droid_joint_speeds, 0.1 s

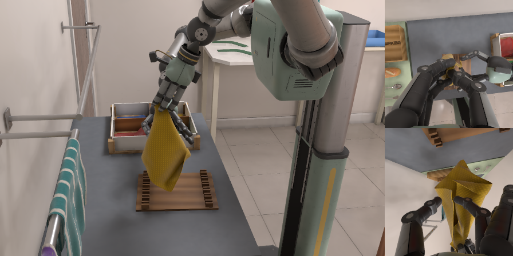R joints 62 45 -88 120 -20 -10 -25, 469 72 210, 23 85 -46, -97 26 -1, 23, tips 0 -23 144, 23 101 131, 0 18 145, -23 98 134. L joints 143 34 -124 139 -58 2 -91, 460 137 348, 42 -7 -90, -17 -98 0, 0, tips 0 6 143, 23 3 145, 0 -11 149, -23 2 145. Torso joints 800. Base. Camera 552 1204 800, -15 -89 -44, -99 15 3

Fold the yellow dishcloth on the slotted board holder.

[0.00, -0.09, 0.00, -0.08, -0.01, -0.01, 0.00, 0.84, 0.000, 0.037, -0.012, 0.000, -0.027, 0.024, 0.000, -0.052, -0.014, 0.000, -0.008, 0.017, 0.00, 0.00, 0.00, 0.00, 0.00, 0.00, 0.00, 1.00, 0.000, 0.000, 0.000, 0.000, 0.000, 0.000, 0.000, 0.000, 0.000, 0.000, 0.000, 0.000, 0.000, 0.000, 0.000, 0.00]
